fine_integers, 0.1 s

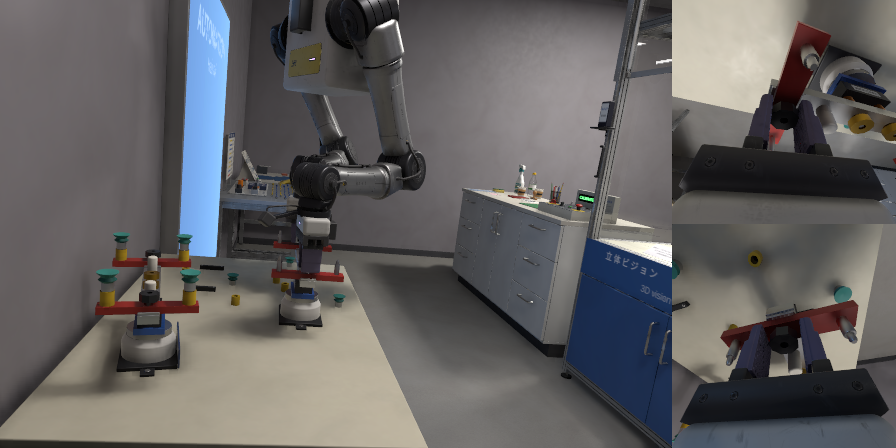R 85 87 165, 0 0 -100, -90 43 0, 36. L 174 333 166, 0 0 -100, -24 -97 0, 27. Base. Camera 599 1258 439, -45 -87 -18, -89 44 10
8520,8732,16549,16781,-26550,20,3578,17379,33271,16594,-31159,3723,21,2681,0,0,0

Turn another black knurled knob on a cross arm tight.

8586,8806,16550,21240,-23142,22,3578,17445,33346,16594,-29957,9338,11,0,6,19,-1
